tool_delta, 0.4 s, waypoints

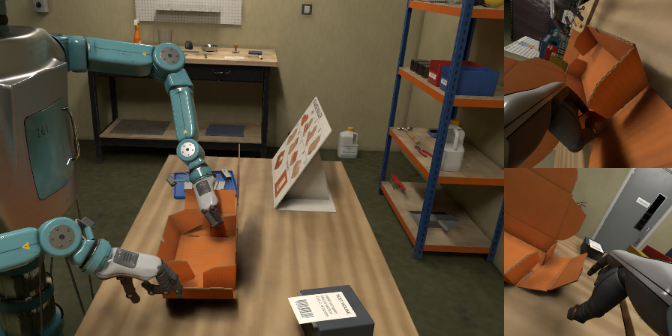R -164 571 732, 25 94 24, 97 -23 -9, 50, tips 15 2 125, 15 91 126, 6 43 75. L -66 624 1089, 41 91 1, -19 8 98, 0, tips 17 -36 106, 19 -50 108, 6 -45 62. Base. Camera 657, 1 38 93, 100 -4 0

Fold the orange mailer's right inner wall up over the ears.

R501495519500500500499t500500500i500500500m500500500 L501502505499500500500t504486493i504515487 B500500500
